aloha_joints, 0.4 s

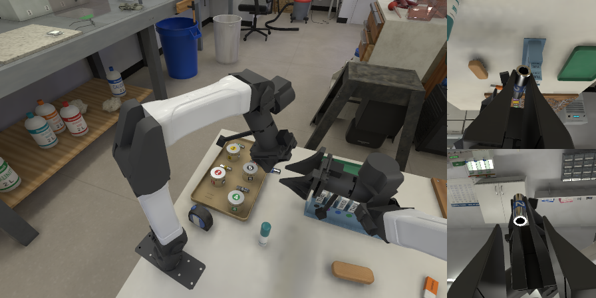R joints 39 13 124 -46 37 -6, 339 101 182, -4 100 0, -99 -4 -10, 45. L joints 22 -2 93 72 67 -64, 339 154 183, 10 -47 -88, 99 3 10, 14. Camera -89 42 651, 63 37 -68, 51 -86 0
[0.382, -0.029, 1.623, 1.249, 1.162, -1.126, 0.18, 0.686, 0.219, 2.162, -0.808, 0.647, -0.103, 0.60]

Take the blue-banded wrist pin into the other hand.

[0.382, -0.029, 1.623, 1.249, 1.162, -1.126, 0.05, 0.720, 0.261, 2.121, -0.811, 0.679, -0.105, 0.46]
